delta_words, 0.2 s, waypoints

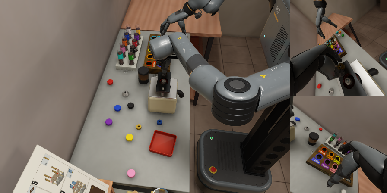R 136 646 968, -1 100 0, -99 -1 17, 96, tips 17 -13 122, 29 106 123, 6 107 125, -18 107 121. L 74 659 713, 0 100 -2, -13 -2 -99, 25, tips 16 -26 124, 25 -67 124, 6 -67 124, -13 -40 65. Base. Camera 1642, -2 76 65, 100 2 0

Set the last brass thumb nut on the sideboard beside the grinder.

R right 0 ccw 1 L right 2 cw 25 tipright 1 close 1t500500500i500500500m500500500r500500501 B500500500
